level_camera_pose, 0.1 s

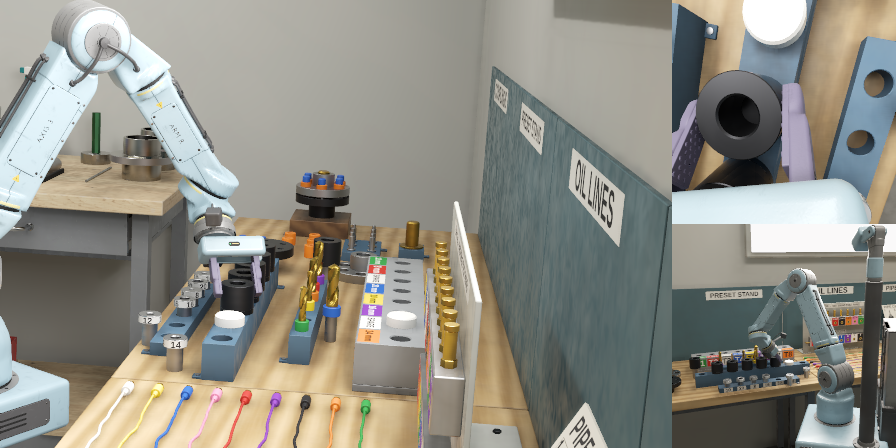R -157 467 1735, 20 77 -61, -95 0 -32, 54. Base. Camera 563, 1 20 98, 100 -6 0
R461617684520577439405500468054 B500500500

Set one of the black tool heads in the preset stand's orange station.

R461616684520577439405500468044
